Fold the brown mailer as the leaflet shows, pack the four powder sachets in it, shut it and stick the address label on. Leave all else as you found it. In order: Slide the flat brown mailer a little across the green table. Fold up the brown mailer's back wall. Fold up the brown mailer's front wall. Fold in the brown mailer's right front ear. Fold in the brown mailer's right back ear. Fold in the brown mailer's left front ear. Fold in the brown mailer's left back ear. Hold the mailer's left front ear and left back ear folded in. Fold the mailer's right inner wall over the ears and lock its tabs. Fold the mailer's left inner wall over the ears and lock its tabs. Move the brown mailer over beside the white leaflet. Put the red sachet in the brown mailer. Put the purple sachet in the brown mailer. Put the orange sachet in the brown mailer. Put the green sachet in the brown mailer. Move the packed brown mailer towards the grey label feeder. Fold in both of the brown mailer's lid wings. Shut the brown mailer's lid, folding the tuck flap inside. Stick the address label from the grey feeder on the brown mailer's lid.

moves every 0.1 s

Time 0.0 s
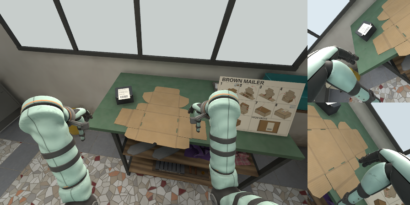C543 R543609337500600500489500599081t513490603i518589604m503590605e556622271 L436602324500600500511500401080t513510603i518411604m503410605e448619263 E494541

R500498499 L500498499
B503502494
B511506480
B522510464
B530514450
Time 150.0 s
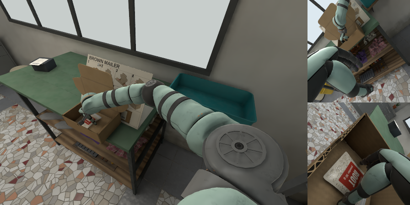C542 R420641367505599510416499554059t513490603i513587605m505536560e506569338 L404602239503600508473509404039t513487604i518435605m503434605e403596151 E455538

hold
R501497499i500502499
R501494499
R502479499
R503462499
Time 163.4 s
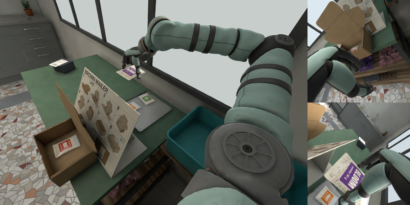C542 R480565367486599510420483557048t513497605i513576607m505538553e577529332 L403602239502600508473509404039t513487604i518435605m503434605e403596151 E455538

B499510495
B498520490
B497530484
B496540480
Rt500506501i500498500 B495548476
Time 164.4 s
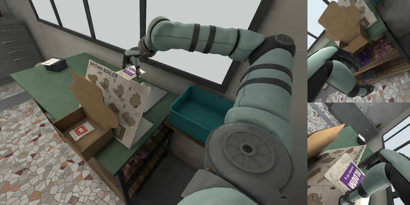C542 R480565367486599510420483557047t513497605i513576607m505538553e578529336 L403602239502600508473509404039t513487604i518435605m503434605e406596153 E455538

B494564468
B495560469
B495554472
B495548476
B496540480
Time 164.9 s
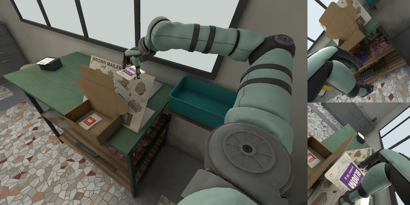C541 R481565368486599510420483557047t513497605i513576607m505538553e578529333 L404602239503600509473509404039t513487604i518435605m503434605e403596152 E455538

B497530484
B498520490
B499509495
hold
hold
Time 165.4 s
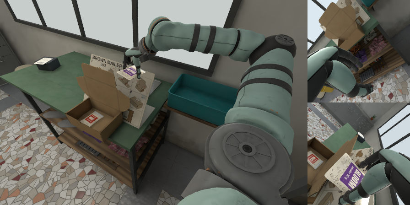C542 R481565368486599510420483557047t513497605i513576607m505538553e578529333 L404602239503600508473509404039t513487604i518435605m503434605e403596152 E455538

hold
hold
hold
R485502482500500498500
R472508468500500496500
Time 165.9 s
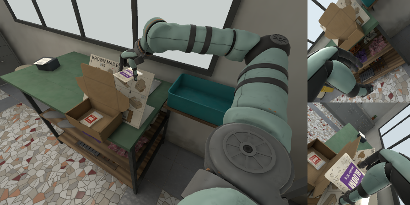C542 R476566363488599510420485557047t513497605i513576607m505538553e575529334 L403602239502600508473509404039t513487604i518435605m503434605e403596151 E455538

R468510465500500495500
R468510466500499495500
R469514472500499496500
R471520480500499496500
R472529493500499497500
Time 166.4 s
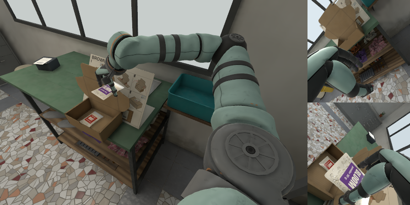C542 R461574349496599509418492557047t513497605i513576607m505538553e556532343 L404602239502600508473509404039t513487604i518435605m503434605e403596151 E455538

R473536503500500497500
R475539508500500497500
R475539509501500498500e470520506
R475539509501500498500e470521504
R476539509500499498500e471524502
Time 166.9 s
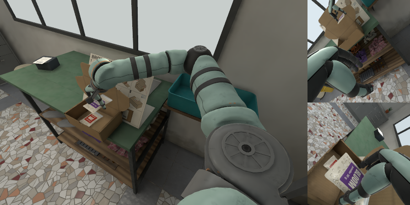C542 R444598353503600509417497556047t513497605i513576607m505538553e538543347 L404602239502600508473509404039t513487604i518435605m503434605e403596151 E455538

R482541511500499498500e476525500
R490543513e483526499
R494543513501500500500
R496543512
R499541507
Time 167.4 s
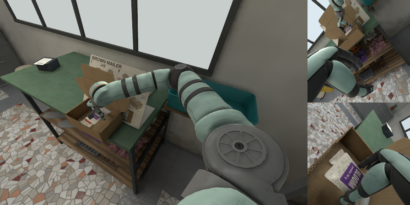C542 R438620359505599509417499556047t513497605i513576607m505538553e528558347 L404603239502600508473509404039t513487604i518435605m503434605e403596151 E455538

R501537503
R502534501
R502531500
R502523500
R502514500
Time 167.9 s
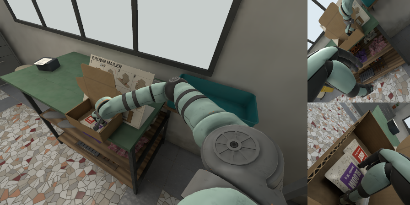C542 R439640360505599509417499556047t513497605i513576607m505538553e526569345 L404603239503600508473509404039t513487604i518435605m503434605e403596151 E455538

R501506499
R501500500
hold
hold
hold
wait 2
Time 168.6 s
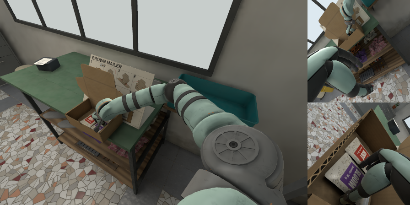C542 R439641360505599510417498556047t513497605i513577607m505538553e526570344 L404603239503600508473509404039t513487604i518435605m503434605e403596151 E455538

R502498500
hold
hold
hold
Rt500502501i500499500
Rt500499500i500501500
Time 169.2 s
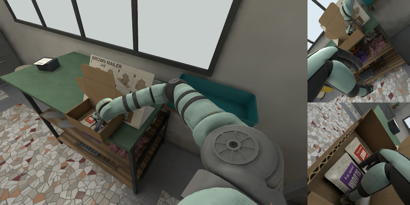C542 R439641360505599510417498556048t513496605i513576607m505538553e526570344 L404603239503600508473509404039t513487604i518435605m503434605e403596151 E455538

hold
Rt500499500i500502500
Rt500499500i500502500
Rt500498499i500503499
Rt500497499i500505499m500499503
